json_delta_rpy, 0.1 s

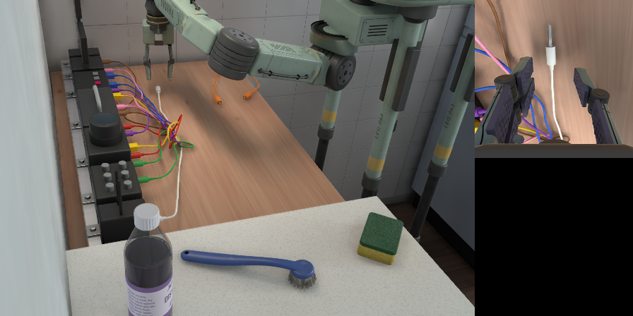R 646 -229 71, 0 -1 -100, -98 20 0, 47. Base. Camera 931 1130 714, -31 -77 -56, -94 33 7

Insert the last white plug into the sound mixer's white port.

{"arm": {"position": {"x": 1.0, "y": 0.2, "z": -7.3}, "rotation": {"roll": 0.2, "pitch": -0.3, "yaw": 0.5}, "grip": 0.26}}
